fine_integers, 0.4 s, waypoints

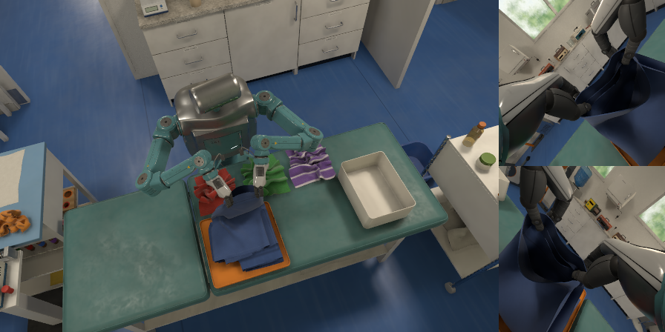R 582 -63 966, 21 7 -98, 93 29 22, 0, tips 20 44 122, 16 60 125, 4 53 123. L 581 72 966, 21 -6 -98, -93 28 -22, 0, tips 21 -47 122, 20 -59 127, 4 -46 121. Base. Camera 1257 -76 2253, -54 10 -84, 28 96 -7
58167,-6298,96609,17733,24162,2713,0,2004,4431,12220,1598,5963,12534,436,5286,12317,58127,7227,96596,-17852,24114,-2657,0,2120,-4749,12192,2017,-5916,12669,433,-4572,12081,0,0,0

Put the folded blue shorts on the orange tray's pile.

70479,-6265,86153,18322,25070,821,0,1927,6837,10966,1973,3818,11615,445,4772,12020,70417,7244,86161,-18409,24964,-693,0,1929,-7055,10924,1952,-3313,11483,466,-4487,11994,-7,-9,2
